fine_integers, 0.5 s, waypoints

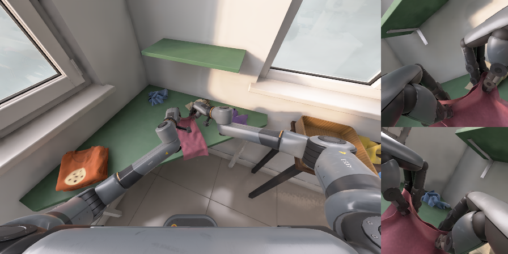R 657 -7 875, 25 43 -87, 75 49 45, 0, tips 16 35 124, 24 49 125, 6 50 125, -13 47 121. L 627 69 880, 49 -11 -87, -87 -10 -48, 0, tips 17 -40 124, 24 -54 126, 6 -51 127, -13 -48 121. Base. Head 0 50. Camera 127 0 1406, 64 0 -77, 0 -100 0
65684,-743,87469,13585,26860,7951,0,1646,3491,12439,2367,4938,12457,560,4986,12534,-1258,4726,12131,62684,6895,87972,-20539,19154,-6524,0,1696,-4023,12423,2405,-5374,12590,560,-5141,12658,-1263,-4778,12115,0,0,0,10,8808

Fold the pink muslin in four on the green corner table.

66822,-258,87408,13594,26844,8056,0,2068,6703,11048,2267,3136,11655,560,4014,12010,-1302,4716,12133,63957,7313,87882,-20577,19150,-6594,0,2092,-7101,10931,2206,-3337,11689,560,-3847,11971,-1307,-4768,12116,-11,0,2,14,8807
